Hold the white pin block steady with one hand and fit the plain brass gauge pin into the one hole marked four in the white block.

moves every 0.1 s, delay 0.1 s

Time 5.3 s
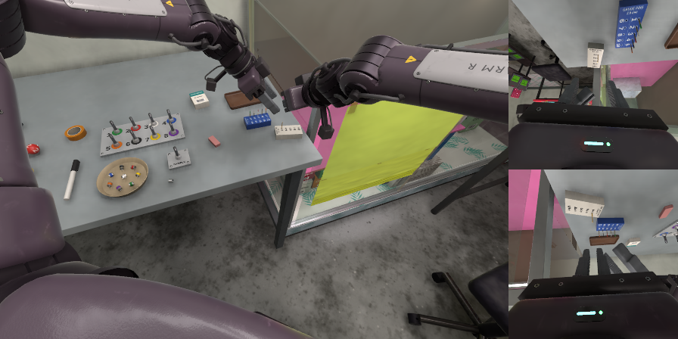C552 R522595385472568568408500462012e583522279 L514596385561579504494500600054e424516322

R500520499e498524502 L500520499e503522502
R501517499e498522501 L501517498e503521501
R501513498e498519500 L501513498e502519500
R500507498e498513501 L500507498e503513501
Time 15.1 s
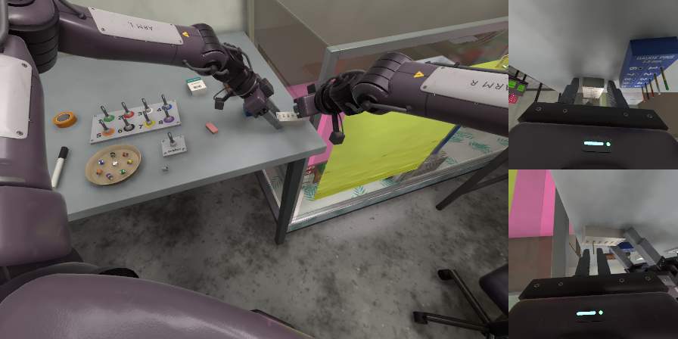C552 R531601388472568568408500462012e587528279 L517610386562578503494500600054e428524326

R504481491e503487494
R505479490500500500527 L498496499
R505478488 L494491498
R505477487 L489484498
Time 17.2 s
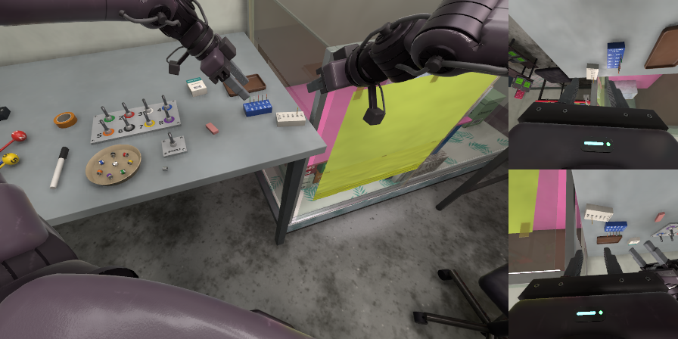C552 R537575374472568568408500462039e596513264 L495585385562579503494500600054e412514314

hold
hold
hold
hold
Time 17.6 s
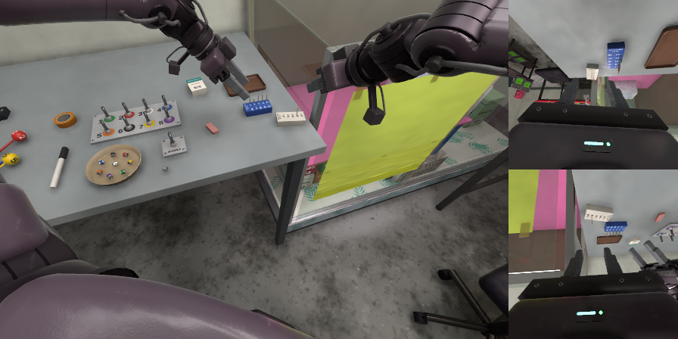C552 R537575374472568568408500462039e596513264 L495585385562579503494500600054e412514314

hold
hold
hold
hold
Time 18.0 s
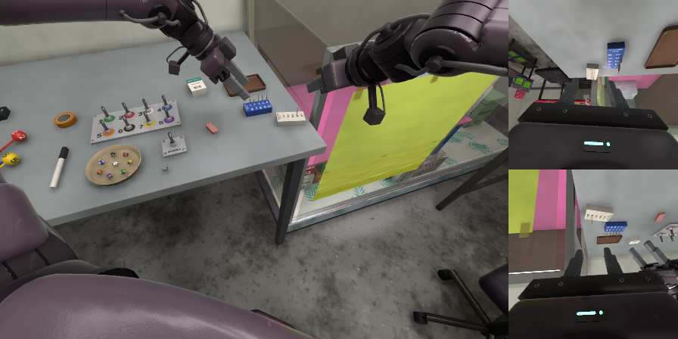C552 R537575374472568568408500462039e596513264 L495585385562579503494500600054e412514314

done
